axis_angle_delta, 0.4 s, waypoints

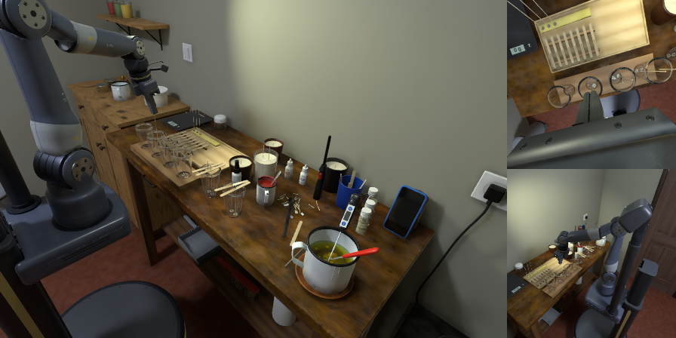R 400 143 217, 20 0 -98, 0 -100 0, 0. Base. Camera -57 -816 618, 61 58 -54, 71 -70 4

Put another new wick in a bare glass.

position: 0.0 0.0 -6.1
base: 0.0 0.0 0.0
